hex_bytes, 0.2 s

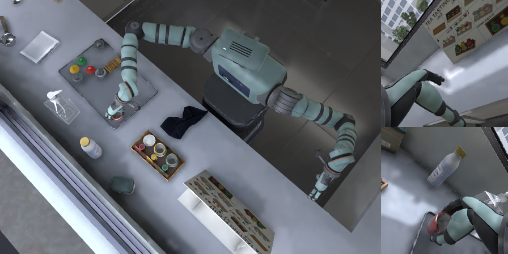R -327 1407 555, -1 100 0, -89 -1 -45, 43, tips 13 10 105, 18 64 106, 4 67 105. L 548 1334 211, -1 100 0, 39 0 92, 81, tips 13 10 103, 18 -89 104, 3 -89 105. Base. Camera 1479, 2 94 34, 100 -2 0

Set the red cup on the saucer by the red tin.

9F1707774800800800A70800800800800800800800800800800800800800800800000800800800800800800800800800800800800
